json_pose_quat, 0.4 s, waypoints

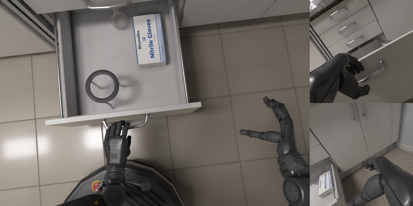R 603 -61 540, 0 78 -63, 100 -1 -2, 96, tips 15 -12 123, 21 106 124, 4 106 125, -13 107 122, -28 104 102. L 329 217 383, 52 24 -82, -59 -59 -54, 41, tips 15 -19 124, 21 -75 126, 4 -75 125, -12 -76 122, -28 -76 109. Camera 395 133 1256, 8 8 -99, 62 -79 -1
{"right": {"position": [0.603, -0.061, 0.540], "rotation": [0.308, -0.645, -0.632, -0.299], "gripper": 0.096, "thumb": [0.015, -0.012, 0.123], "index": [0.021, 0.106, 0.124], "middle": [0.004, 0.106, 0.125], "ring": [-0.013, 0.107, 0.122], "little": [-0.028, 0.104, 0.102]}, "left": {"position": [0.329, 0.217, 0.383], "rotation": [0.225, -0.871, 0.391, -0.196], "gripper": 0.041, "thumb": [0.015, -0.019, 0.124], "index": [0.021, -0.075, 0.126], "middle": [0.004, -0.075, 0.125], "ring": [-0.012, -0.076, 0.122], "little": [-0.028, -0.076, 0.109]}}

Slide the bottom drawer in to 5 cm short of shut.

{"right": {"position": [0.603, -0.061, 0.541], "rotation": [0.307, -0.645, -0.632, -0.300]}, "left": {"position": [0.343, 0.223, 0.362], "rotation": [0.224, -0.871, 0.391, -0.195], "gripper": 0.028, "thumb": [0.015, -0.025, 0.124], "index": [0.021, -0.065, 0.126], "middle": [0.004, -0.067, 0.125], "ring": [-0.012, -0.067, 0.122], "little": [-0.028, -0.067, 0.109]}}
